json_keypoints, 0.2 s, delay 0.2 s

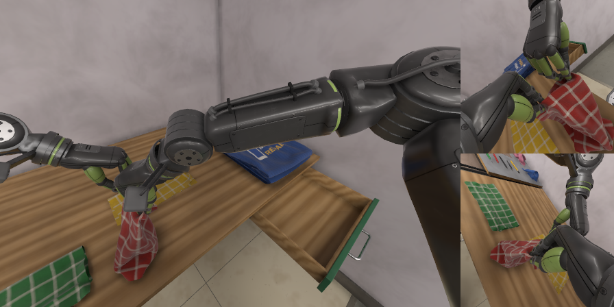R 345 186 979, 2 10 -99, 25 96 11, 0, tips 15 41 125, 22 51 126, 4 48 126, -12 47 121, -28 49 109. L 404 251 976, 0 -23 -97, -43 88 -21, 0, tips 15 -37 124, 21 -51 126, 4 -49 126, -13 -47 122, -28 -49 109. Base. Head 0 36. Camera 109 3 1295, 81 0 -59, 0 -100 0
{"right": {"points": [342.0, 173.9, 1098.8, 342.5, 176.5, 978.4, 347.5, 195.8, 980.5], "thumb": [15.4, 40.7, 124.8], "index": [21.9, 51.2, 126.0], "middle": [4.0, 47.9, 125.8], "ring": [-12.0, 46.5, 121.4], "little": [-27.8, 49.2, 109.1]}, "left": {"points": [403.9, 278.5, 1092.5, 399.8, 259.8, 973.6, 408.5, 242.2, 977.8], "thumb": [14.8, -37.2, 124.1], "index": [21.5, -51.5, 126.0], "middle": [3.6, -49.0, 126.4], "ring": [-12.7, -47.3, 121.8], "little": [-27.9, -49.0, 109.2]}, "base": [0.0, 0.0, 0.000], "head": [0.001, 0.628]}

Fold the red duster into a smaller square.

{"right": {"points": [369.4, 142.2, 1060.8, 369.9, 144.7, 940.4, 374.9, 163.9, 942.5], "thumb": [20.7, 82.9, 99.3], "index": [18.7, 26.2, 112.6], "middle": [5.0, 35.5, 118.9]}, "left": {"points": [431.5, 247.2, 1054.7, 427.7, 228.6, 935.7, 436.6, 210.7, 940.0], "thumb": [20.3, -77.8, 101.1], "index": [18.3, -26.0, 112.8], "middle": [5.1, -34.9, 118.8]}, "base": [0.1, 0.0, 0.000], "head": [0.000, 0.630]}
